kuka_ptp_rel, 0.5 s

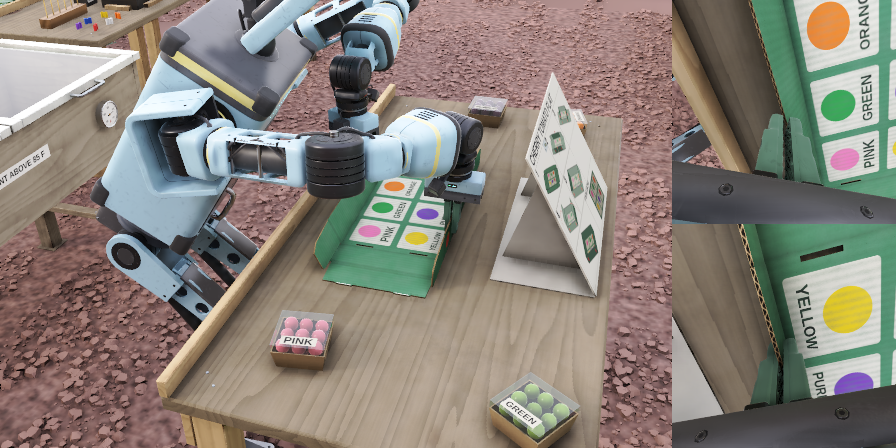R joints 132 26 -104 87 -80 81 -24, 564 -123 837, -2 1 -100, -99 11 2, 2. L joints 150 17 -103 128 -75 69 -18, 335 23 887, 4 -4 -100, 83 -56 5, 5. Torso joints 313. Base. Camera 644 -1392 1636, -21 82 -53, 97 22 -4

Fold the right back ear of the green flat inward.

R: PTP_REL {A1 0.05, A2 0.02, A3 0.02, A4 0.02, A5 0.02, A6 0.03, A7 0.00}
R: GRIP(0.0)
L: PTP_REL {A1 -1.06, A2 20.81, A3 -1.38, A4 11.04, A5 0.33, A6 4.41, A7 -30.16}
L: GRIP(0.0)
